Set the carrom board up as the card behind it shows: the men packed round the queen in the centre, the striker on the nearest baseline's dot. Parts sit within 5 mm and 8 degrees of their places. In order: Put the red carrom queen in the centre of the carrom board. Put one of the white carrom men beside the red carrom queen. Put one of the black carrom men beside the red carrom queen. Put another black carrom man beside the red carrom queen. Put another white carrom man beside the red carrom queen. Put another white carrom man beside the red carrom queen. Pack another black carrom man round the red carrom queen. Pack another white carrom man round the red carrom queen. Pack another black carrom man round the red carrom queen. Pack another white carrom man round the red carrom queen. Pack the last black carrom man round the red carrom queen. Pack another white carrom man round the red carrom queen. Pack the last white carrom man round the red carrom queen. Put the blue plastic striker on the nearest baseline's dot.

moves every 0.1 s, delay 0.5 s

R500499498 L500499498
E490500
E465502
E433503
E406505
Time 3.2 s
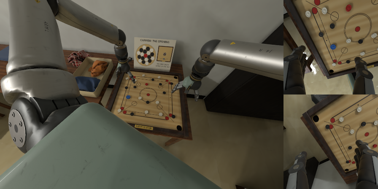C555 R572625339500600500416500554126t500425645i523574647m500574647r477574647e600527274 L471635383500600499584499445126t500576645i523426647m500426647r477426647e427514343 E533555

E395505
E405504
E434503
hold
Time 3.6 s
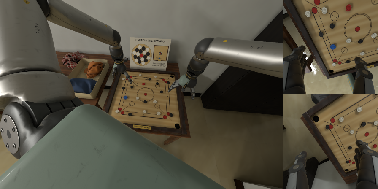C555 R558625346500600500410500544126t500425645i523574647m500574647r477574647e594527286 L453635378501600499590499456126t500576645i523426647m500426647r477426647e414514333 E526556

hold
hold
hold
hold
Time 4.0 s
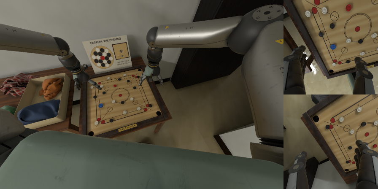C556 R509625360500600500400500505126t500425645i523574647m500574647r477574647e565527318 L400635347501600499600499495126t500576645i523426647m500426647r477426647e382514290 E503557

hold
hold
B503501505
B509502518
L500499500 B518504534
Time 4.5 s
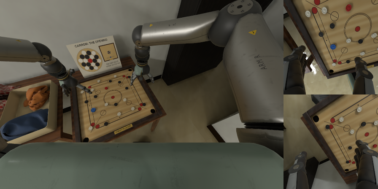C557 R502625360500600500400500500126t500425645i523574647m500574647r477574647e561527322 L394635342501600500600499500126t500576645i523426647m500426647r477426647e379514284 E500557

B525506547
B531507557
B534508565
B536509569
B536510569
